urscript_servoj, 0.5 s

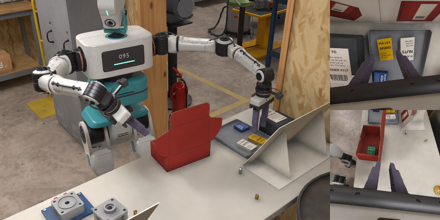R joints 101 31 -92 54 134 -85 -66, 586 -117 1086, -6 64 -77, 100 3 -6, 25. L joints 93 53 -102 58 96 -83 22, 550 475 897, 0 0 -100, 31 -95 0, 62. Torso joints 362. Base. Camera 1652 -584 1812, -77 41 -49, 47 88 -2
servoj([1.7636, 0.5350, -1.6099, 0.9393, 2.3320, -1.4876, -1.1529]) # right
rq_move(206) # right
servoj([1.6155, 0.9247, -1.7731, 1.0092, 1.6826, -1.4469, 0.3848]) # left
rq_move(132) # left
set_torso([0.362])
set_base([0.000, 0.000, 0.0000])

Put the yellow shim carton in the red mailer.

servoj([1.4984, 0.9012, -1.7578, 0.9641, 1.6774, -1.3422, 0.3555]) # left
set_base([0.000, 0.000, -0.0001])
